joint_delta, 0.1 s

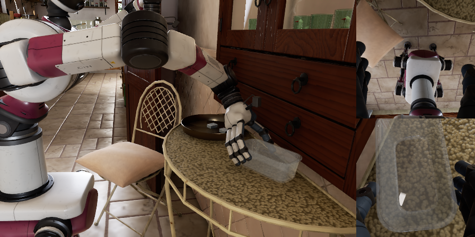R joints 133 19 57 76 73 83 28, 797 -258 811, 34 -56 -76, -86 -52 0, 103, tips 0 -61 145, 23 60 147, 0 59 147, -23 60 147. L joints 151 31 93 109 123 99 -8, 505 87 1034, 0 0 -100, 0 -100 0, 126, tips 0 76 145, 23 -74 147, 0 -74 147, -23 -74 147. Torso joints 61. Camera 529 -931 1121, 7 95 -30, 100 -7 2

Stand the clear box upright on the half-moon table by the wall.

R532496514539521536517501t500500500i500500500m500500500r500500500
